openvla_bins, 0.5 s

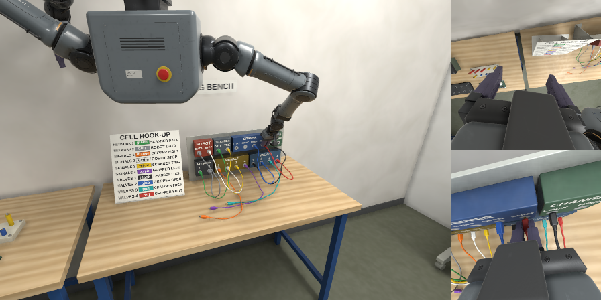R 241 -37 1422, -19 54 82, 95 -12 30, 13. L -680 -385 1035, 2 88 47, 100 -2 -1, 94. Base. Camera 714, 0 -93 -38

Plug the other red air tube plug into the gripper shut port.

126 125 131 121 130 126 0 128 128 128 128 128 128 255 128 128 128
